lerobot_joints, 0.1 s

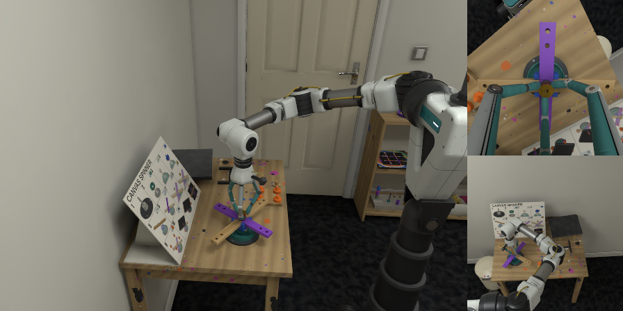R joints 69 35 -78 85 -108 88 -157, 549 -114 96, 0 0 -100, 91 42 0, 24, tips 0 -16 199, 17 10 199, -17 9 199. Torso joints 436. Base. Camera 506 871 900, 7 -86 -50, -100 -7 0
{"j1.pos": 69.0, "j2.pos": 35.1, "j3.pos": -77.6, "j4.pos": 84.6, "j5.pos": -107.6, "j6.pos": 88.3, "j7.pos": -157.1, "grip.pos": 13, "thumb_x.pos": 0.0, "thumb_y.pos": -16.2, "thumb_z.pos": 198.6, "index_x.pos": 16.7, "index_y.pos": 9.7, "index_z.pos": 199.3, "middle_x.pos": -16.5, "middle_y.pos": 9.3, "middle_z.pos": 199.5, "t1.pos": 436.2, "forward.pos": 0.0, "left.pos": 0.0, "turn_left.pos": 0.0}

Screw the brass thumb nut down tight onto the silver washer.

{"j1.pos": 68.9, "j2.pos": 35.2, "j3.pos": -77.6, "j4.pos": 84.7, "j5.pos": -107.6, "j6.pos": 88.2, "j7.pos": -157.1, "grip.pos": 5, "thumb_x.pos": 0.0, "thumb_y.pos": -9.6, "thumb_z.pos": 196.5, "index_x.pos": 4.9, "index_y.pos": 3.1, "index_z.pos": 195.3, "middle_x.pos": -5.0, "middle_y.pos": 4.3, "middle_z.pos": 196.1, "t1.pos": 436.3, "forward.pos": 0.0, "left.pos": -0.1, "turn_left.pos": 0.0}
